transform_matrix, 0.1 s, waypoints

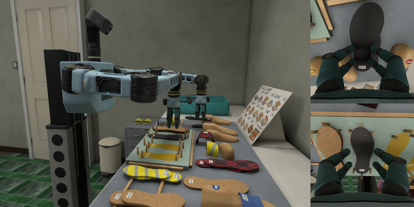R 445 -6 105, 0 1 -100, -11 -99 -1, 52, tips 18 -34 131, 19 34 131, -19 34 131, -19 -34 131. L 609 227 85, 0 0 -100, 27 96 0, 32, tips 18 25 130, 19 -23 130, -19 -23 130, -19 23 130. Base. Camera 439 -933 366, -9 98 -17, 100 9 0
right matrix: 0.994 -0.107 -0.001 0.445 -0.107 -0.994 0.006 -0.006 -0.002 -0.006 -1.000 0.105; gripper: 0.052; thumb: 0.018 -0.034 0.131; index: 0.019 0.034 0.131; middle: -0.019 0.034 0.131; ring: -0.019 -0.034 0.131
left matrix: -0.964 0.267 0.005 0.609 0.267 0.964 0.000 0.227 -0.004 0.002 -1.000 0.085; gripper: 0.032; thumb: 0.018 0.025 0.130; index: 0.019 -0.023 0.130; middle: -0.019 -0.023 0.130; ring: -0.019 0.023 0.130
base: 0.000 0.000 0.000

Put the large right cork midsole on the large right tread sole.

right matrix: 0.997 -0.078 0.003 0.469 -0.078 -0.997 0.006 -0.088 0.003 -0.006 -1.000 0.105; gripper: 0.053; middle: -0.019 0.035 0.131
left matrix: -0.638 0.770 -0.002 0.563 0.770 0.638 -0.007 0.154 -0.004 -0.006 -1.000 0.109; gripper: 0.019; thumb: 0.018 0.005 0.123; index: 0.019 0.006 0.117; middle: -0.019 0.005 0.118; ring: -0.019 -0.006 0.117
base: 0.000 0.000 0.001
